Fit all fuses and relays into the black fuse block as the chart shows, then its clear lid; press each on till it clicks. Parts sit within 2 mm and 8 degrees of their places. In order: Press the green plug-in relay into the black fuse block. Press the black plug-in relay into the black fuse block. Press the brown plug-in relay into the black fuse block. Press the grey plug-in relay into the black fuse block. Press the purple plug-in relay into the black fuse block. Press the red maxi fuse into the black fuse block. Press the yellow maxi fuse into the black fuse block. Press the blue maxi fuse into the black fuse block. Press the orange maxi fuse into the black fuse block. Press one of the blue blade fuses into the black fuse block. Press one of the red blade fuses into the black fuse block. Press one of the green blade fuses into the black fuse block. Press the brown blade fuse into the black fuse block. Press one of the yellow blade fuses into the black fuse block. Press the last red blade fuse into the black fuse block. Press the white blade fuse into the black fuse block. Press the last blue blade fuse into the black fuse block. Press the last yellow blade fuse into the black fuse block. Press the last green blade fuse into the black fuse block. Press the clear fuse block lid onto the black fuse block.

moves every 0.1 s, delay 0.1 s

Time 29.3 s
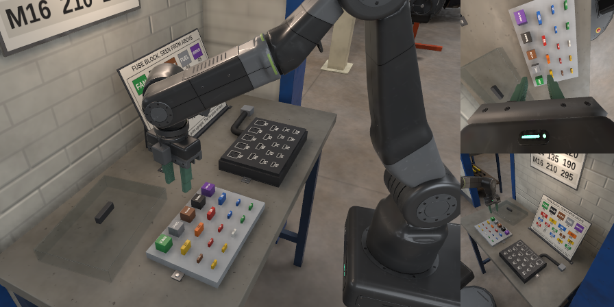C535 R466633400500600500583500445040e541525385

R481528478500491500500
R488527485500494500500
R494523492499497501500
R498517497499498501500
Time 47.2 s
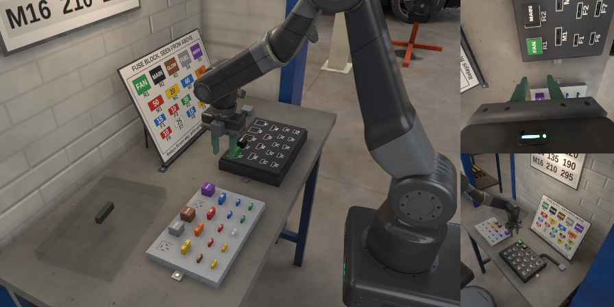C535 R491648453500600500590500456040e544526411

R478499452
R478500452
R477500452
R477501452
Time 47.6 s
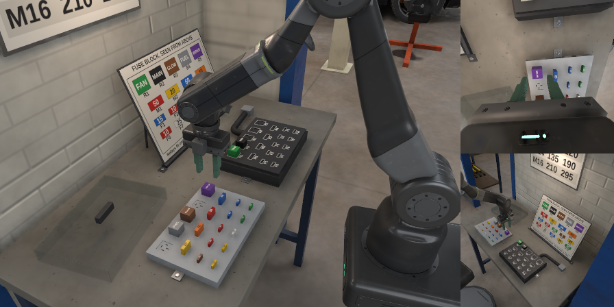C535 R480648429500600500590500456040e541526401

R479505455
R481512459
R486519469
R493525483
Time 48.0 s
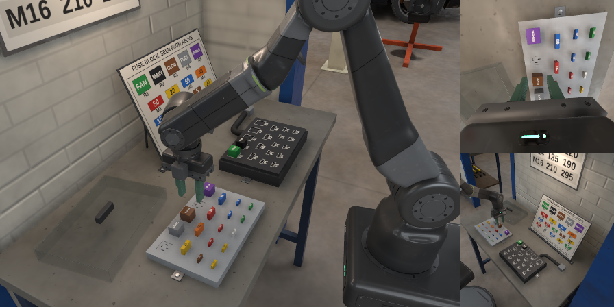C535 R473654414500600500590500456040e535529393

R498524494
R500519499
R501512500
hold
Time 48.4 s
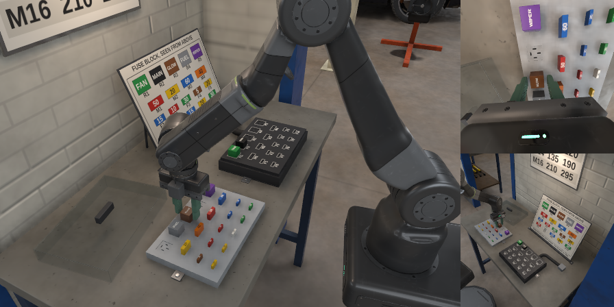C535 R472662413500600500590500456040e529533392

hold
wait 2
R501500501
hold
R501500501
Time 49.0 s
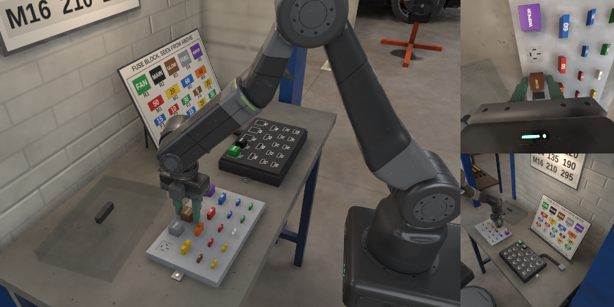C535 R472663413500600500590500456040e529533393

hold
hold
R501499500500500500460
hold
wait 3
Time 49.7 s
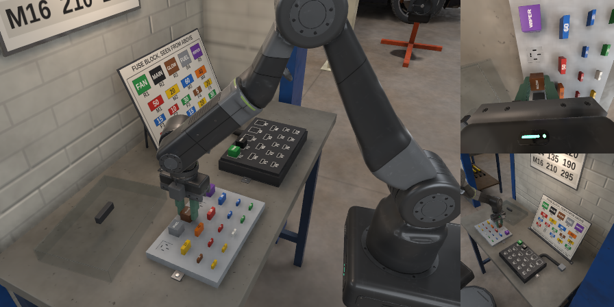C535 R472663413500600500590500456027e529534393

hold
R501497500
R502488500
R502478501
R503471503
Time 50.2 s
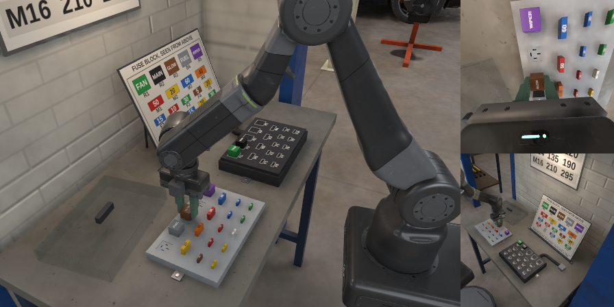C535 R472656413500600500590500456027e532531393

R504467507
R509467519
R516471531
R521482540
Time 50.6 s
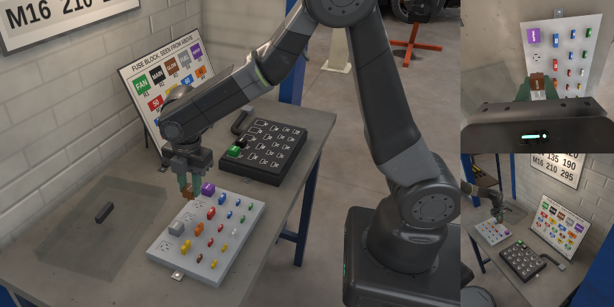C535 R476644421500600500590500456027e542525396

R523492544
R523498546
R524499546
R524499546
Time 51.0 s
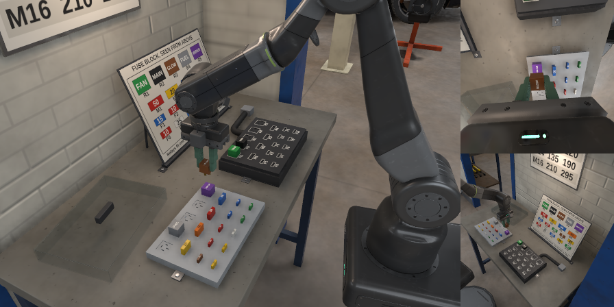C535 R486642441500600499590500456027e546524404

R524499546
R524500546
R524499545
R524499545
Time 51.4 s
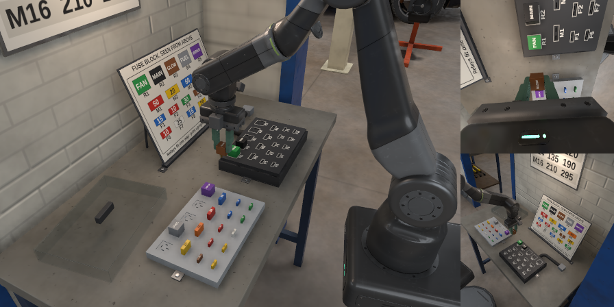C535 R496642461500600499590500456027e549525414

R524499545
R524499546
R524500545
R522503542
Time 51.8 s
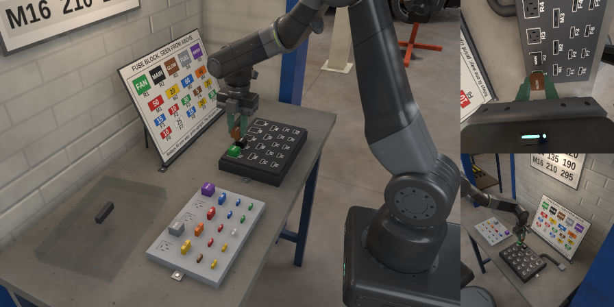C535 R506643482500600499590500456027e551527424

R520507538
R515514528
R510518519501500500500
R506517509
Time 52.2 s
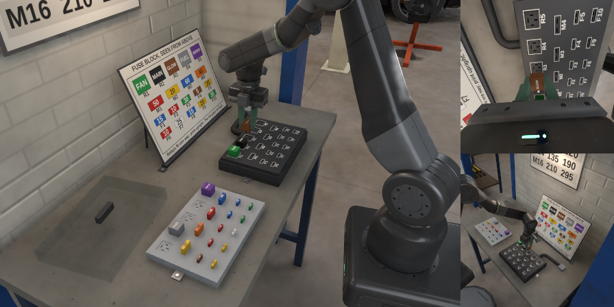C535 R512648495500600499590500456027e550532434

R503513502
R501506499
hold
hold
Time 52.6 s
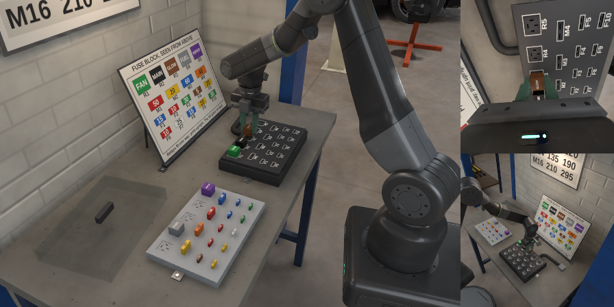C535 R513652496500600500590500456027e549533435

hold
hold
R500499498
R500499497
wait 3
R501501499
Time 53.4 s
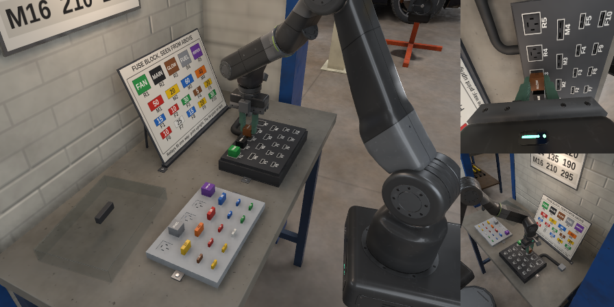C535 R513652496500600500590500456027e549533435

R501505499
R501509499
R501511498
R501514498
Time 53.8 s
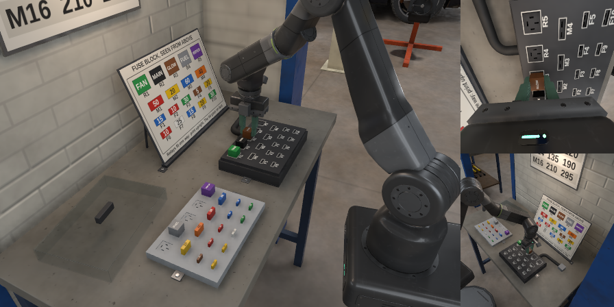C535 R513655496500600500590500456027e548534436

R501517499
R501516499
R501511498
R501505498
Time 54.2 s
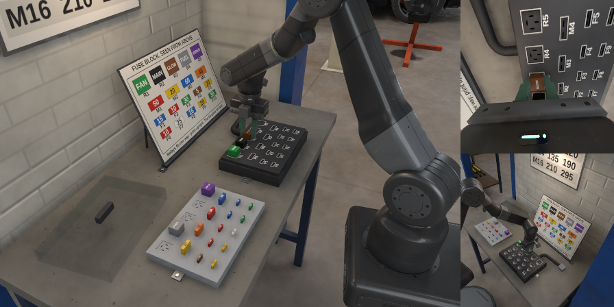C535 R513657496500600500590501456027e547535437

R501498498
R502497498
hold
hold
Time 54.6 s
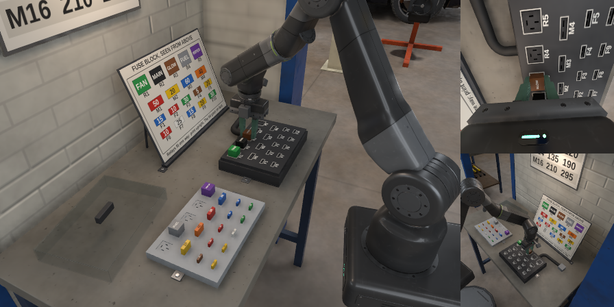C535 R513657496500600500590501456027e547535437

R501497498500500500513
hold
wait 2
R501497499
hold
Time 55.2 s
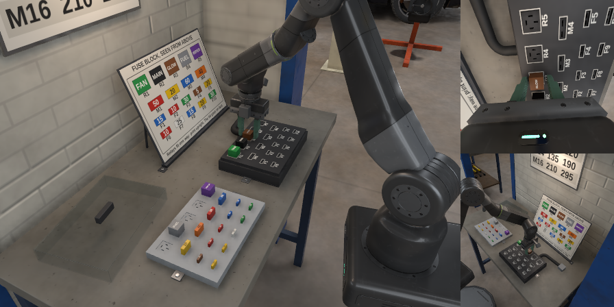C535 R513656496500600500590500456040e548535437

R500493499
R500483497
R495478487
R487483470
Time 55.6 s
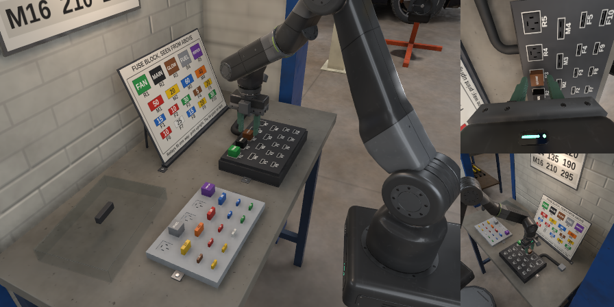C535 R512651494500600500590500456040e549532433

R479490457
R477496452
R477498451
R477499451
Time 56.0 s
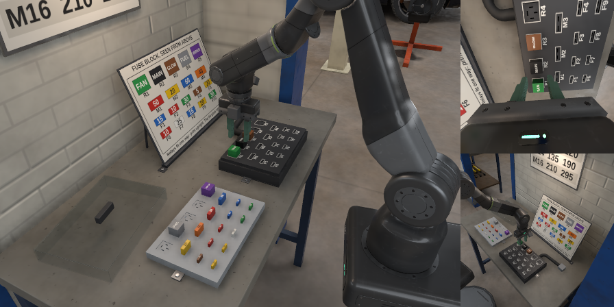C535 R502648474500600500590500456040e548528422

R477499451
R477500451
R477499451
R477499451
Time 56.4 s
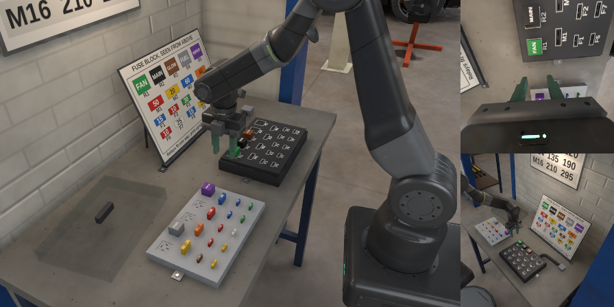C535 R492648453500600501590500456040e545526411

R477499451
R477500451
R477500451
R477499452
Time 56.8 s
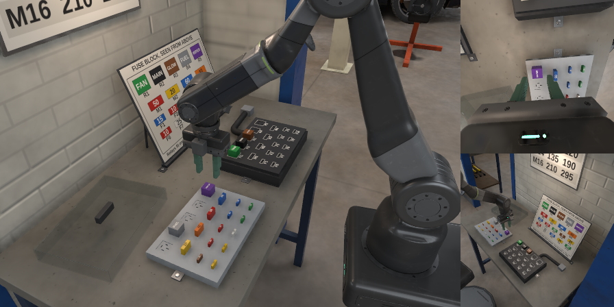C535 R481648431500600501590500456040e541526400

R477499452
R478501452
R479505454
R480511457
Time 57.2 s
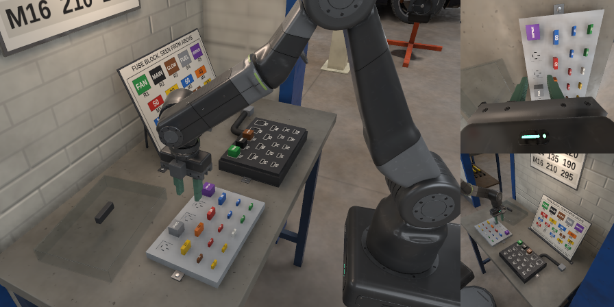C535 R470650408500600501590500456040e537528391

R485519468
R492525483
R497525494
R500520499
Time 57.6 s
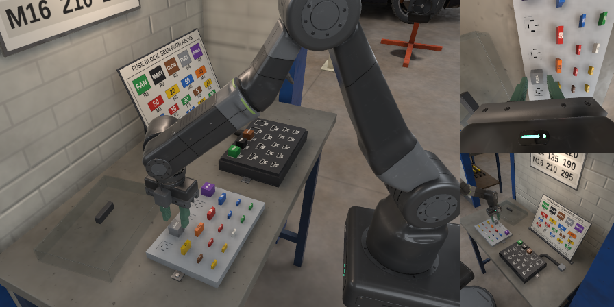C535 R466659401500600501590500456040e529533386

R501512500
R502504500
hold
hold
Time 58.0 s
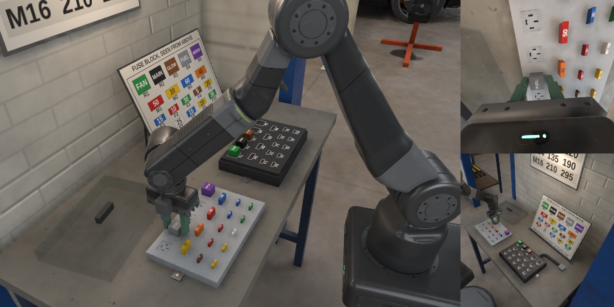C535 R466662401500600500590500456040e527535386

hold
hold
hold
R501500502
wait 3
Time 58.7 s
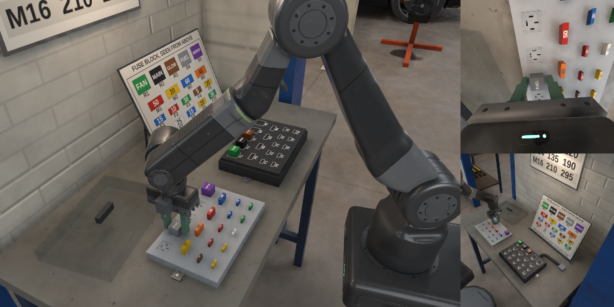C535 R466663401500600500590500456040e527535386

R501499500500500500460
hold
hold
hold
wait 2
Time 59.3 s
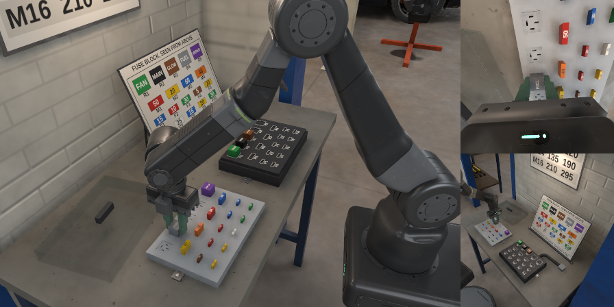C535 R466663401500600500590500456027e527535386

R501493500
R501483500
R502473502
R504467505
R508466514
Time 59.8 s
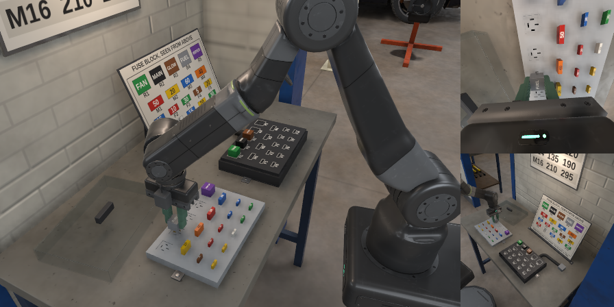C535 R467654402500600500590500456027e533530387

R514469527
R519477538
R523488544
R524496546
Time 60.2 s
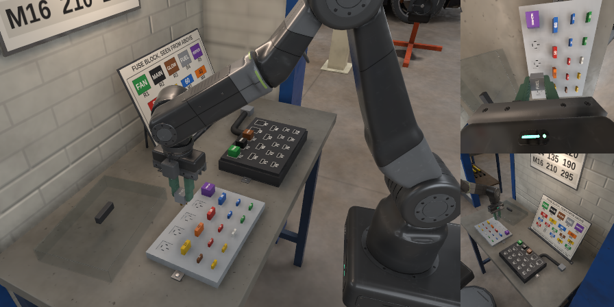C535 R473643415500600500590500456027e542525394

R524499547
R525499547
R525499547
R524499547
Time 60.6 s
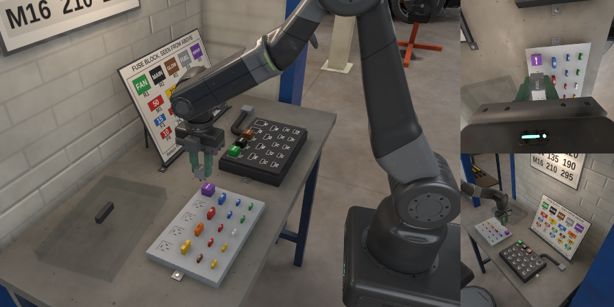C535 R483642436500600500590500456027e546524403

R524500547
R525500547
R525499546
R524499546
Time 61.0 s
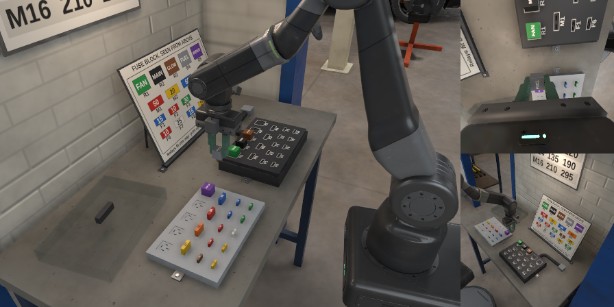C535 R495642459500600500590500456027e549524412

R524499546
R524499546
R524499547
R524499547
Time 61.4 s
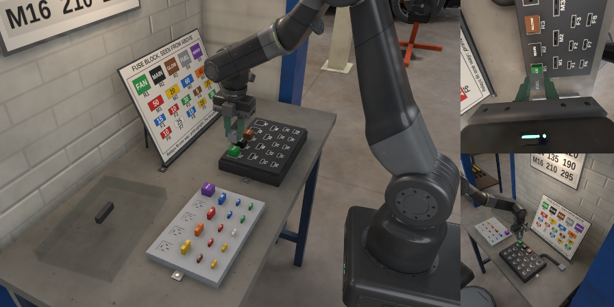C535 R504642477500600500590500456027e551527423

R524499546
R524501544
R522504542
R519510535
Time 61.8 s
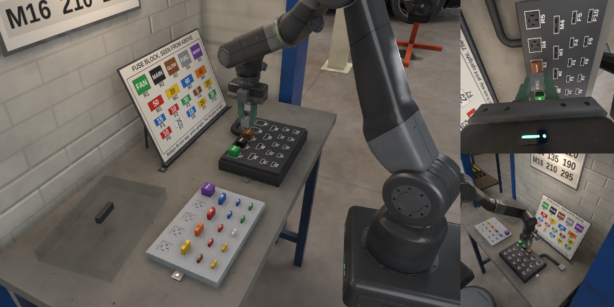C535 R514643498500600500590500456027e553531435

R514516525
R508518514
R503516505
R501511500
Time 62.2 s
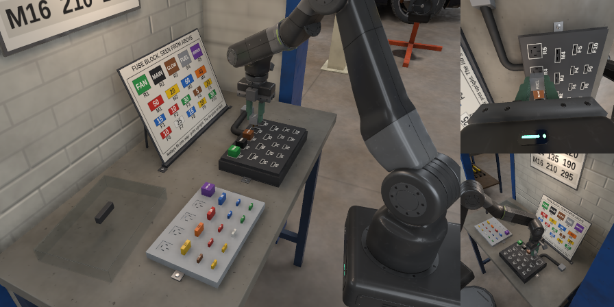C535 R519650508500600500590500456027e551536442

hold
hold
R501498499
hold
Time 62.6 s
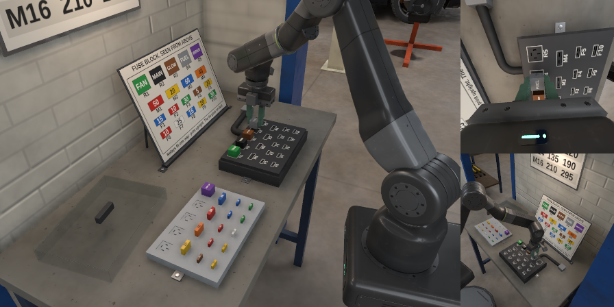C535 R519652508500600500590500456027e551536442

hold
hold
R500499497
hold
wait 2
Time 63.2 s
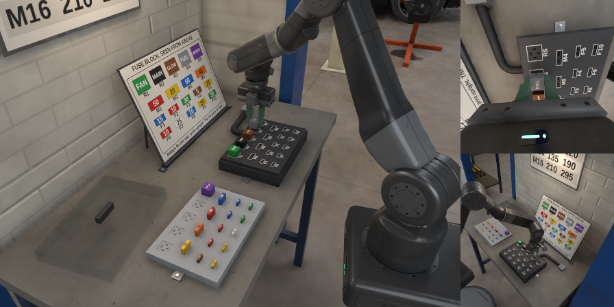C535 R519652507500600500590500456027e551536442

R501501499
R501504499
R501508499
R501512499
R501516499
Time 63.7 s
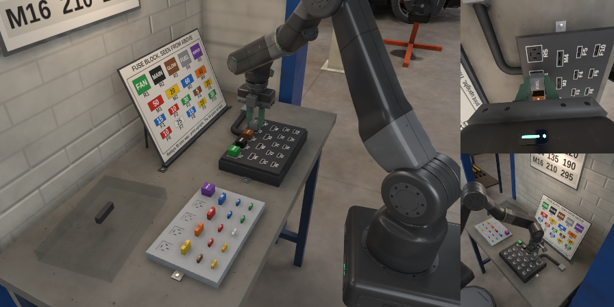C535 R519654507500600500590500456027e550537443

R500522499
R500524499
R500522499
R500511499
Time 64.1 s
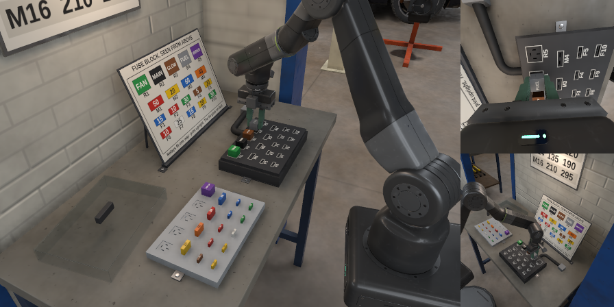C535 R519655507500600501590500456027e550538443

R500505499
R500503499
hold
hold
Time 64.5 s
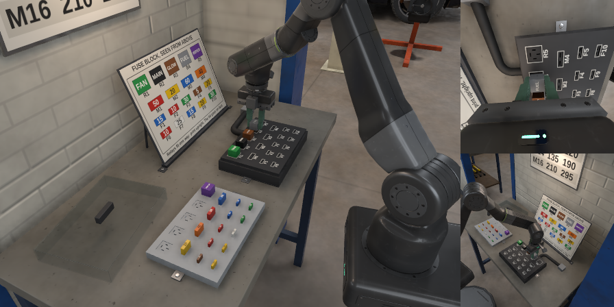C535 R519655507500600500590500456027e550538443

R500495499
R500488499
R501489499
hold
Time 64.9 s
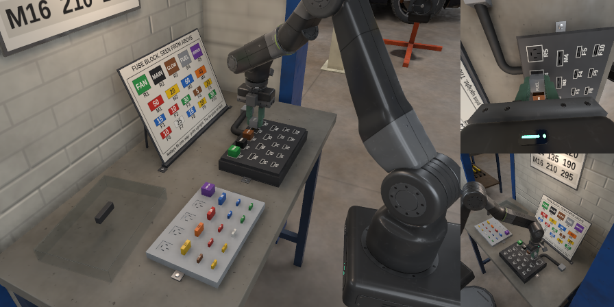C535 R519652508500600500590500456027e551536442

hold
hold
R499488496
R497477491
R491474478
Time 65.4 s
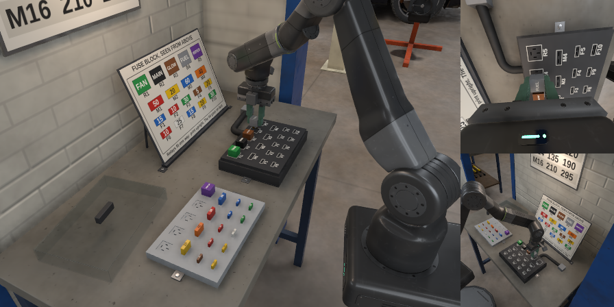C535 R518649507500600500590500456027e552534439

R483478464
R478486455
R477495451
R476499450
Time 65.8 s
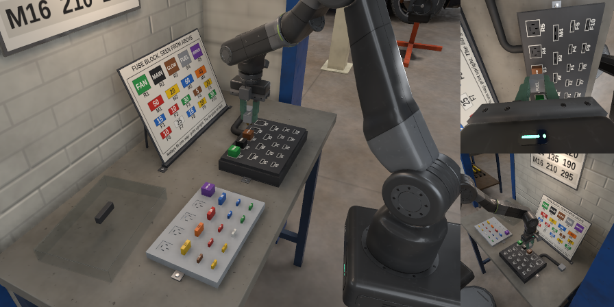C535 R510641491500600501590500456027e552528427

R476499449
R476499449
R477499449
R477499450
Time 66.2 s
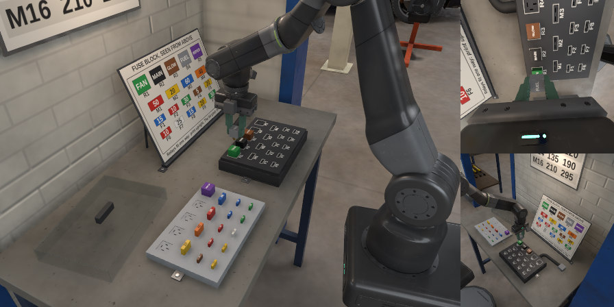C535 R500641469500600501590500456027e550525415

R476499450
R476500450
R476500450
R477499450
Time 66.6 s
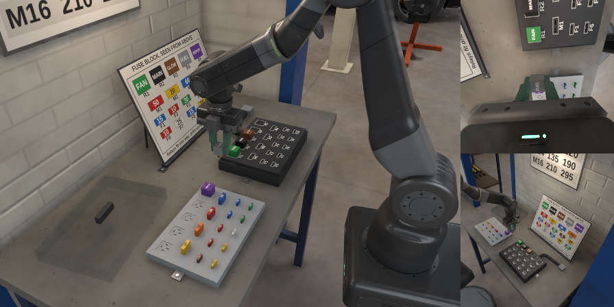C535 R489641447500600501590500456027e547523405

R477499450
R477499451
R476500451
R476501451
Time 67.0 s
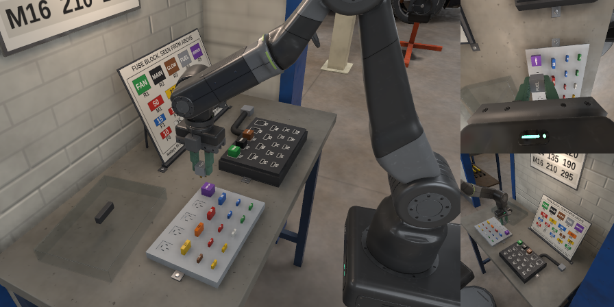C535 R478641425500600501590500456027e544524396

R477504452
R480514457
R484525465
R490531478
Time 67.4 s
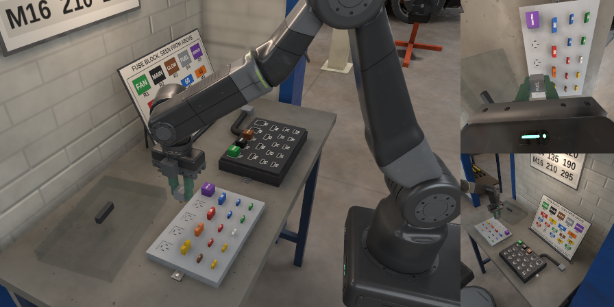C535 R469646406500600501590500456027e536528388

R495530490
R499524497
R501517499
R502508500
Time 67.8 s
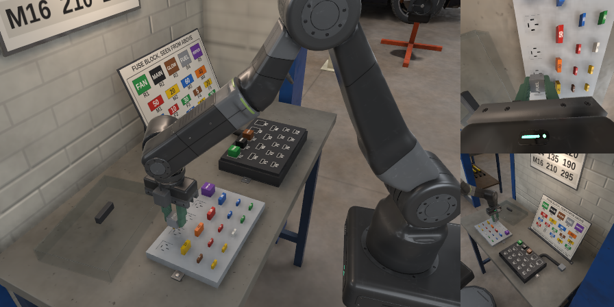C535 R466658401500600500590500456027e529533386

hold
R501500501
hold
R501499500
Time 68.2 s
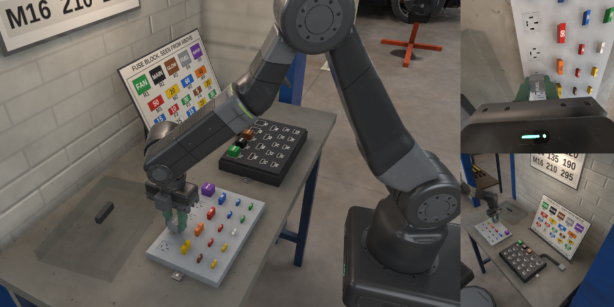C535 R466660401500600500590500456027e528534386

hold
hold
R502499501
hold
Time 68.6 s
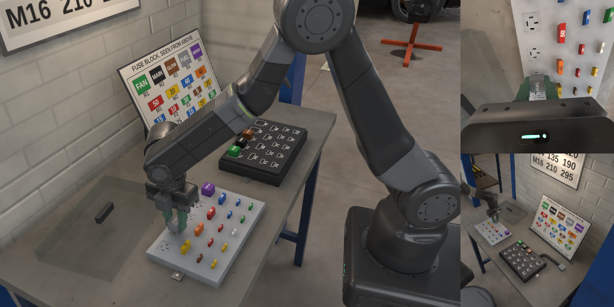C535 R466659401500600500590500456027e529533386

R501499501
hold
hold
R501501501
R500502501
